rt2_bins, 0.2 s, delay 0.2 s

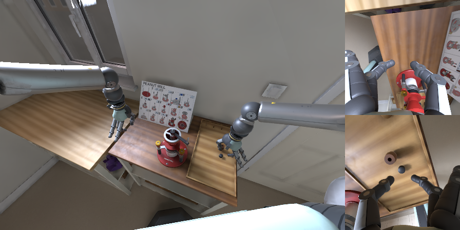R 413 -352 79, 0 1 -100, -78 -63 -1, 37, tips 0 -28 145, 23 103 129, 0 27 147, -23 100 131. L 583 186 185, 0 0 -100, 79 -62 0, 34, tips 0 27 145, 23 -101 131, 0 -25 147, -23 -101 130. Base. Camera 136 -12 698, 70 -9 -71, -13 -99 0

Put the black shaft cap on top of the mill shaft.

0 128 128 127 128 128 128 187 128 128 128 128 129 128 128 127 128 128 128 128 128 128 128 128 128 128 187 128 128 128 128 128 128 128 128 128 128 128 128 128 128 128
